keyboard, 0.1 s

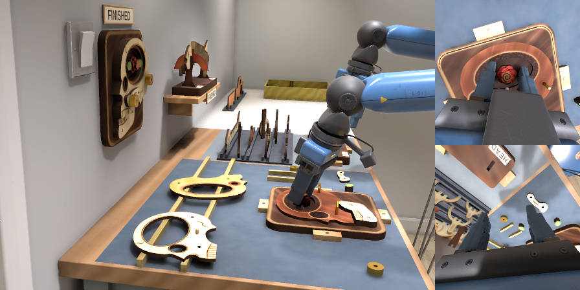R 334 235 1201, -26 97 -2, 68 17 -71, 62. L 181 333 897, -27 94 20, 58 -1 82, 40. Camera 371, 1 25 97, 100 -3 0

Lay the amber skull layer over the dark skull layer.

L> a8 r8 s1 q2
